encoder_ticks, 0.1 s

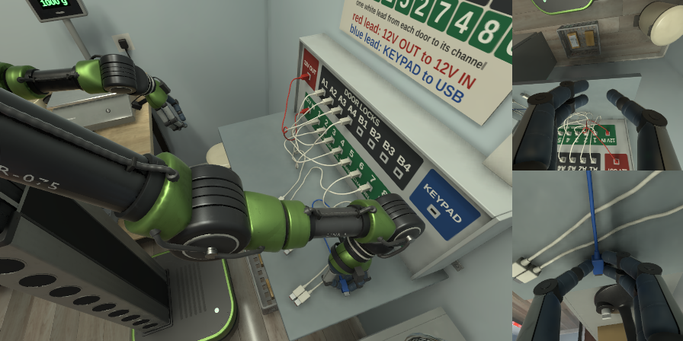R joints 7 29 44 -9 -111 3, 543 -321 18, 2 -18 -98, 99 -12 4, 11, tips 0 -14 145, 12 14 146, -12 14 146. L joints -10 -50 139 -42 -71 -76, 253 259 164, 37 -8 -93, 21 98 0, 24, tips 0 21 146, 12 -20 146, -12 -20 146. Torso joints 822. Base. Camera 319 -429 657, 16 63 -76, 95 -30 -5
2133,2379,2551,1948,782,2079,11,0,-14,145,12,14,146,-12,14,146,1930,1473,3633,1569,1236,1185,24,0,21,146,12,-20,146,-12,-20,146,822,0,0,2048

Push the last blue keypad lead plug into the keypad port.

2133,2379,2549,1948,783,2080,0,0,2,138,12,2,141,-12,1,141,1929,1474,3634,1569,1235,1185,24,0,21,146,12,-20,146,-12,-20,146,822,0,0,2048
